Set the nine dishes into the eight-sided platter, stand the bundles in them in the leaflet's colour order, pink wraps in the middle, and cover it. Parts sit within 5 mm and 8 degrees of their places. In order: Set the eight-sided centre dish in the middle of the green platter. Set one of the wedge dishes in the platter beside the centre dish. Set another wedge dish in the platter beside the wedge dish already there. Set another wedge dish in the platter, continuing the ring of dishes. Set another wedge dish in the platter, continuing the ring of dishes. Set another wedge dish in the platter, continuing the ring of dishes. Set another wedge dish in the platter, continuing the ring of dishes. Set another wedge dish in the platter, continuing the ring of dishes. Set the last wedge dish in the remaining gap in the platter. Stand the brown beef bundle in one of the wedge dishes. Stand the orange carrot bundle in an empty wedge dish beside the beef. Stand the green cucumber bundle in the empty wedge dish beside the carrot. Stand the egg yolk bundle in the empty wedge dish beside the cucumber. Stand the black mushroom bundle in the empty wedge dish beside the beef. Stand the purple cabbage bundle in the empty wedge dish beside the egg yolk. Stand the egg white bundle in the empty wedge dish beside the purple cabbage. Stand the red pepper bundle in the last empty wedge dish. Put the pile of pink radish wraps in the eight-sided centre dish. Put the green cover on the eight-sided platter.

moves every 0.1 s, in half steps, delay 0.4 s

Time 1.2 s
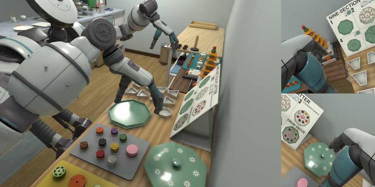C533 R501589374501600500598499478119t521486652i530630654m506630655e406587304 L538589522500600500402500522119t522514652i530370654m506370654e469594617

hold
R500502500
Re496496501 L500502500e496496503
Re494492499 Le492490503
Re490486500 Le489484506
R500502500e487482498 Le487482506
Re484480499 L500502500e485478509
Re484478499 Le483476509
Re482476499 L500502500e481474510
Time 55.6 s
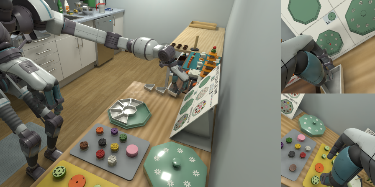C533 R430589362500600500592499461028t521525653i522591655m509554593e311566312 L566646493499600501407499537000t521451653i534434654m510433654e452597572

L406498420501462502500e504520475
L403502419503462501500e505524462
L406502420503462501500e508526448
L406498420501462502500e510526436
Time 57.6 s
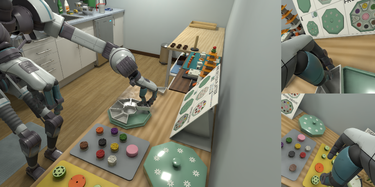C533 R430589362500600500592499461028t521525653i522591655m509554593e312566312 L516646451499600501405500468000t521451653i534434654m510433654e452611549

L500504500
Lt504474490
hold
Lt503481492i497509496m498509495
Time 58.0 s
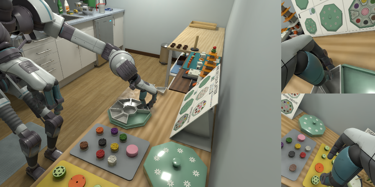C533 R430589362501600500592499461028t521525653i522591655m509554593e312566312 L516650451500600501405500468000t521451653i534434654m510434654e451613550

L500506500t501493498i499503499m499503499
Lt500501500i501500500m501500500
Li501500500m501499500
Lt500500499i500499499m501498500
Lt500500499
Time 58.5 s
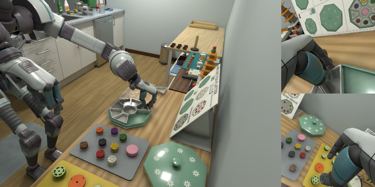C533 R430589362501600500592499461028t521525653i522591655m509554593e312566312 L516650451500600501405500468000t522451653i534433655m510433654e451613549

L500502500t500502499i500497500m500495501
L500482500t500506500i500492501m500489502e507488502
L504460505500502500500t500503500i500496500m500492502e511478507
L520454531500512500500t500505501i499495500m499494501e506470538
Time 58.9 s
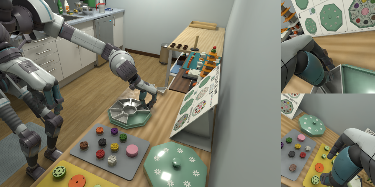C533 R430589362501600500592499461028t521525653i522591655m509554593e312566312 L516650451500600501405500468001t522454653i535432655m510433653e451613550

L538466562500526500500t500505501i499495500m499496500e498468574
L555480588499536503500e489466600
L562492603499540503500e479466610
L565498606498542501500t500501500e472466609
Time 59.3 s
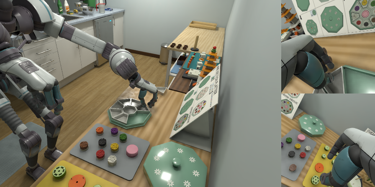C533 R430589362501600500592499461028t521525653i522591655m509554593e312566312 L517645452500600501405500470012t522459653i534427654m510425655e453609552

L565500606496544501500e470466601
L567500605496544501500e470466590
L565502606498542501500e472466574
L560504597498538501500
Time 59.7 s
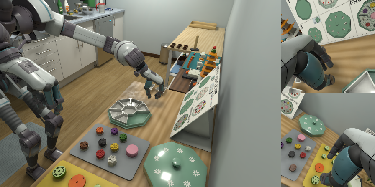C533 R430589362501600500592499461028t521525653i522591655m509554593e311567312 L526641468499600502400499491021t522463654i533422655m509421655e451604568

L552506581496532501500
L532518552498522501500
L516524526497512499500
L506518511
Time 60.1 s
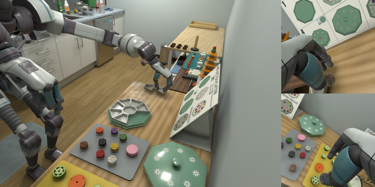C533 R430589362501600500592499461028t521525653i522591655m509554593e311566312 L540642490499600502403498523021t522463653i533421655m509421655e445597586

hold
L500500500
hold
L499504498
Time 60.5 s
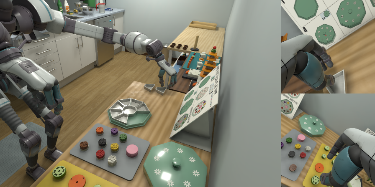C533 R430589362501600500592499461028t521525653i522591655m509554593e311566312 L548645502498600501408498539021t522463653i533421655m509421655e442595592

L499516498
L498532501t500497500i500502500m500502500
L496538501500498500500t500494500i500505500m500505500
L498534501m500505500
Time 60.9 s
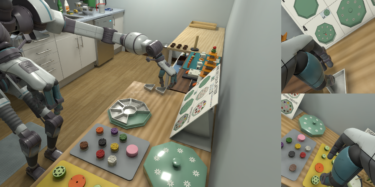C533 R430589362501600500592499461028t521525653i522591655m509554593e311566312 L548645502499600500408499540021t522463653i533421655m509421655e442595592

L500520500t500495500i500505500m500505500
Lt500495500i500505500m500505500
Lt500495500i500505500m500505500
Lt500495500i500506500m500506500
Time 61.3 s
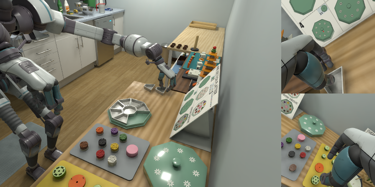C533 R430589362500600500592499461028t521525653i522591655m509554593e312566312 L547651502498600500408498539017t522461654i533423655m509423655e441597592

Lt500495500i500506500m500506500
Lt500499499i500501499m500501499
Lt501489496i499505498m499504497
Lt502478491i498509496m499508495
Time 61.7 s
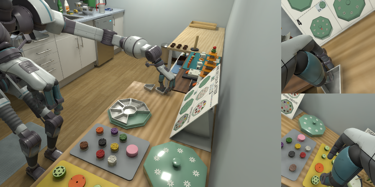C533 R430589362501600500592499461028t521525653i522591655m509554593e311566312 L547653502499600500408499539003t522454654i533430655m509430655e441598592

Lt503472488i497513494m499512493
Lm499512494
L500496500t503474489
L500480500
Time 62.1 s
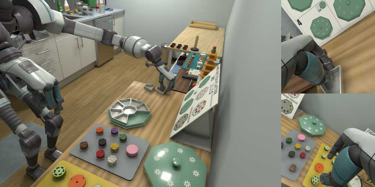C533 R430589362501600500592499461028t521525653i522591655m509554593e311566312 L547653502499600500408499539000t522453653i534432655m509432654e441598592

L499460498m499512494e508480504
L493442488
L484438470
L470454437501502502500
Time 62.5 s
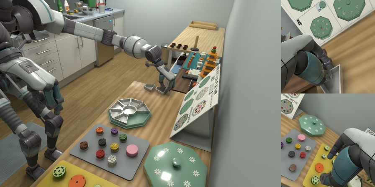C533 R430589362500600500592499461028t521525653i522591655m509554593e311566312 L547653502499600500408499539000t522450652i533433654m509432654e441598592

L460474410
L452490396503504501500e523512453
L450498390e523514448
L448500389500504500500e524518444
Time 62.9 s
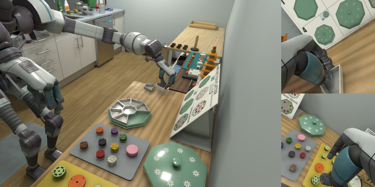C533 R430589362500600500592499461028t521525653i522591655m509554593e312566312 L546643500499600500408499539000t522450652i533433654m509432654e442594592

L448498391e522520438
L448498391500504500500e522520434
L450500389e522518428
L448502389500504500500e521518426
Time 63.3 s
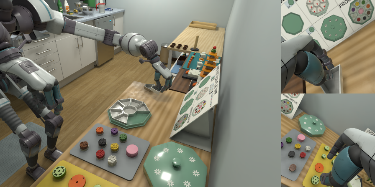C533 R430589362500600500592499461028t521525653i522591655m509554593e312566312 L536639479498600501409498541000t522450652i533433654m509432654e447597583

L451498392500504500500e519516425
L454504406e514516429
L462506420500502500500e509514439
L476516447e502512461
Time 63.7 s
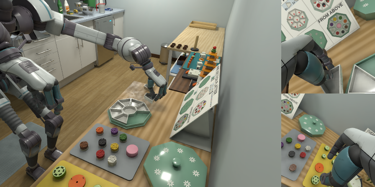C533 R430589362500600500592500461028t521525653i522591655m509554593e312567312 L525640455498600501410498543000t522450652i533433654m509432654e452601569

L488524473
L496516491
hold
hold
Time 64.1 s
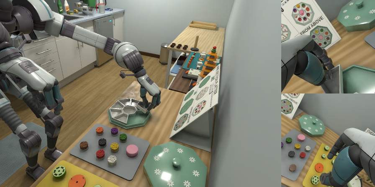C533 R430589362500600500592499461028t521525653i522591655m509554593e312566312 L516640435498600501411498545000t522450652i533433654m509432654e455604554

hold
L497508499500502500500
L499518496
L499524496
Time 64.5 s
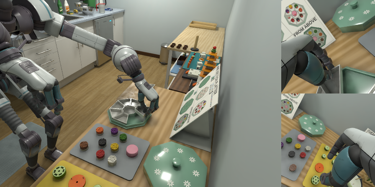C533 R430589362500600500592499461028t521525653i522591655m509554593e312566312 L515643431498600501411498545000t522450652i533433654m509432654e455606551

L499522498499500498500
L500522500
L500520500
L500514500
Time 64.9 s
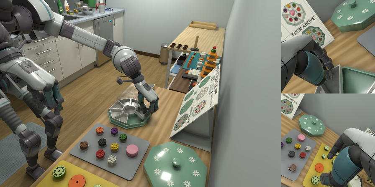C533 R430589362501600500592499461028t521525653i522591655m509554593e311566312 L514646431499600501411498546000t522450652i533433654m509432654e454607551

hold
hold
Lt501487496i499507498m499506498
L498506501t500501500i500501500m500501500
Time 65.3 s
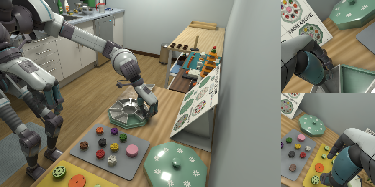C533 R430589362501600500592499461028t521525653i522591655m509554593e311566312 L514650430499600501411499546000t522450653i533433654m509433654e453609551

Li500499500m500499500
hold
L501506502501500502500t500499499i500499499m500498500
L501500502t500498499m500499500
L501480502t500502500i500497500m500496501
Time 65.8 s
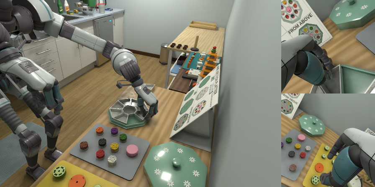C533 R430589362501600500592499461028t521525653i522591655m509554593e311566312 L514650430500600501411499546000t522453653i533432655m509433654e453609551

L502458510t500507500i500492500m500491501
L508452544500498500500t500512500i500489500m500489501e506472538
L515466584t500508500i500493500m500493500e494474575
L522484616i500497501e481478597
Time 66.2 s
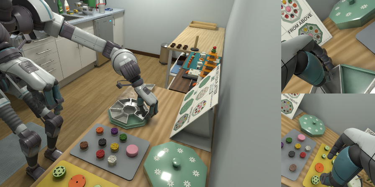C533 R430589362501600500592499461028t521525653i522591655m509554593e311566312 L514650431499600501411499546001t522453653i533431654m509432653e453609551

L524494628499496503500e472480607
L524502632e467478606
L523502630501496502500m500500501e462476604
L522500628e460470598
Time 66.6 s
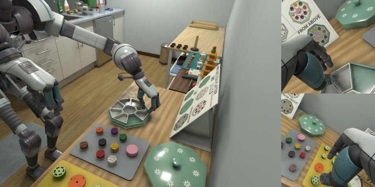C533 R430589362501600500592499461028t521525653i522591655m509554593e311566312 L516642439500600502411499545021t522463653i533421654m509421654e453605558

L523500630500496500500e457468595
L524500632e455466590
L521502629501496502500e454462583
L521502618
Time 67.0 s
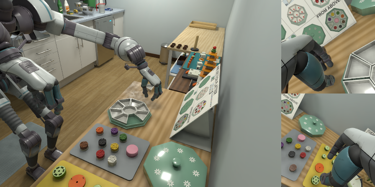C533 R430589362501600500592499461028t521525653i522591655m509554593e311566312 L521642467499600501410499543022t522463653i533421655m509421654e446600581

L518506600499498503500
L513516568
L507524536500498500500
L502520512
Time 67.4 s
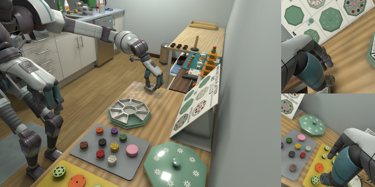C533 R430589362501600500592499461028t521525653i522591655m509554593e311566312 L526642498499600501408499540022t522463653i533421655m509421655e435591604

hold
hold
hold
L498516501
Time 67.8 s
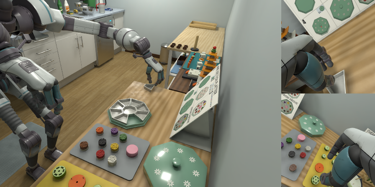C533 R430589362501600500592499461028t521525653i522591655m509554593e311566312 L528645510498600500408498540022t522463653i533421655m509421655e431589609

L498532501i500502500m500502500
L498540501t500496501i500506500m500506500
L498534501500498500500
L498520501i500506500m500506500
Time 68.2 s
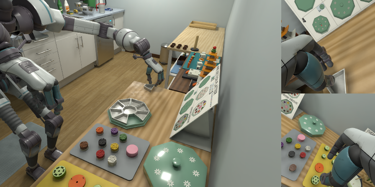C533 R430589362501600500592499461028t521525653i522591655m509554593e312566312 L528645511499600501408498539022t522463653i533421655m509421655e431589609

Lt500494500i500506500m500506500
L500500500t500494500i500506500m500506500
Lt499494500i500506500m500506500
Lt499494499i500505499m500505499
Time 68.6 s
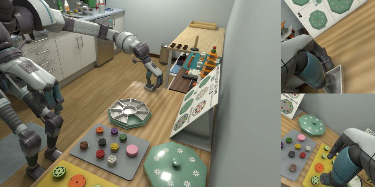C533 R430589362500600500592499461028t521525653i522591655m509554593e312567312 L528653511498600501408498539012t522460654i533427655m509427655e430592609

Lm500501499
Lt501489496i499505498m499505497
Lt502479492i498510496m499510495
Lt504472488i497514494m498514493
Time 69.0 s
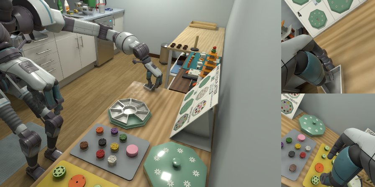C533 R430589362501600500592499461028t521525653i522591655m509554593e312566312 L528653511498600501408498539001t521454654i534433655m509433655e430592609

hold
L500496500
L500478500
L499456496500502500500
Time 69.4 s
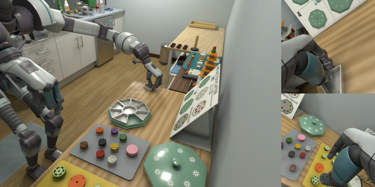C533 R430589362500600500592499461028t521525653i522591655m509554593e312566312 L528653511498600501408498539000t522452653i534434655m509434654e430592609

L496440482500506500500
L488438462500510500500e517484489
L478454429500518500500e526496473
L471478400500526500500e534514455
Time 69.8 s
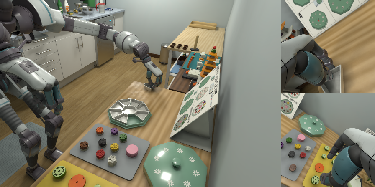C533 R430589362500600500592499461028t521525653i522591655m509554593e312566312 L528649511498600501408498539000t521452653i535434654m508434654e430591609

L465494383501530502500e538526443
L463498379501532502500e540528436
L463500379500532500500e539526432
L464498381500532500500
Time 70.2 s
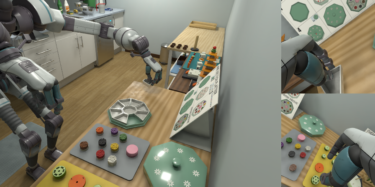C533 R430589362501600500592499461028t521525653i522591655m509554593e312566312 L524640500499600501412499548000t521452653i535434654m508434654e433589606

L464500381498532501500
L463500379498532501500
L463500379498532501500i496514494e535516416
L464498381500532500500e534512415
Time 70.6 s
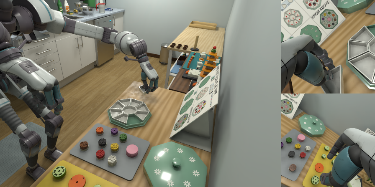C533 R430589362500600500592499461028t521525653i522591655m509554593e312566312 L517639474499600502426498567000t521452653i535434654m508434654e441595593

L464498381500532500500e532512409
L463500384498532501500e527512407
L466502393498528501500e522508415
L471506411500524500500
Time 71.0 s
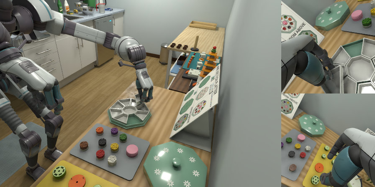C533 R430589362500600500592499461028t521525653i522591655m509554593e312566312 L509640449499600502444498583000t521452653i535434654m508434654e449600576

L482516441499516498500
L490522467497508499500
L496518489498504501500
hold
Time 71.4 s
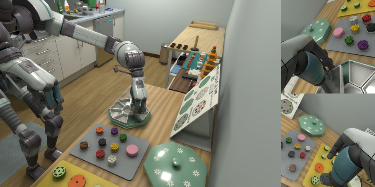C533 R430589362500600500592499461028t521525653i522591655m509554593e312566312 L501640425499600502463498593000t521452653i535434654m508434654e455602556

hold
hold
L502508499499496498500
L502516499499494498500
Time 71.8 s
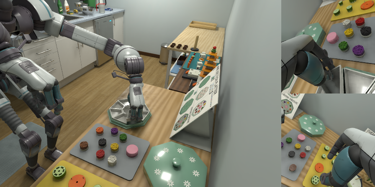C533 R430589362500600500592499461028t521525653i522591655m509554593e312566312 L499644418499600502470498595000t521452653i535434654m508434654e456604548

L502522499i495515493
L502522499
L500522500
L498520501
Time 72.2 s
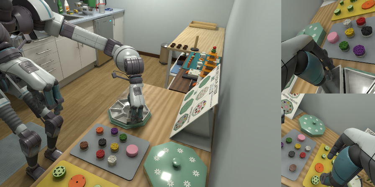C533 R430589362501600500592499461028t521525653i522591655m509554593e312566312 L500645418500600501468499595000t521452653i535434654m508434654e456604549

L500512500
hold
L500504500
hold
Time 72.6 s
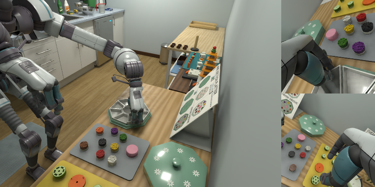C533 R430589362500600500592499461028t521525653i522591655m509554593e312566312 L500649418500600501467499594000t521452653i532434654m508434654e455606548

R503504501 Lt503479493i499511496m500509496
R507520508500494500500 Lt501493498i500504499m500503499
R515544516500484500500 L500506500t500501500i499500500m500499500
R525572527500474500500 Li499499500
R535594536502468499500 Lt500500499m500498500
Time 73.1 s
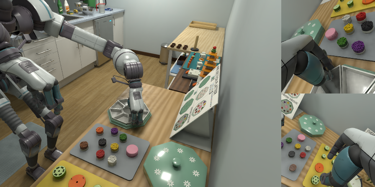C533 R430589362501600500592499461028t521525653i522591655m509554593e312567312 L500650418500600501467499594000t521452653i533434654m508435654e455607548

R541606540501464497500 Li500499499
R539612541501464497500 L501500502t500501500i500497500m500495501
R539610541501464497500e521544509 L501480502t500505500i500492500m500489502
R536606540501466497500e523540511 L500458506t501502500i500496500m500492502
